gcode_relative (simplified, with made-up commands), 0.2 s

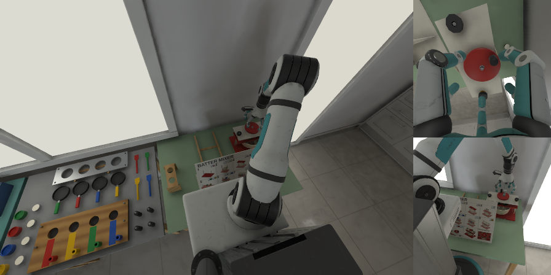R 538 -323 1025, 0 -1 -100, 34 -94 1, 103, tips 0 -60 146, 58 -19 147, 35 48 147, -35 48 146, -57 -19 147. Base. Camera 11 165 1794, 54 -16 -83, -28 -96 0

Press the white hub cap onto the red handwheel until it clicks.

G91 G1 X3.4 Y-0.1 Z8.2 A0.5 B-0.1 C1.0 S98.8
M100 (thumb) 0.0 4.6 0.0
M100 (index) -3.0 1.1 0.0
M100 (middle) -2.1 -4.0 0.0
M100 (ring) 2.0 -3.2 0.1
M100 (little) 3.3 1.2 0.0
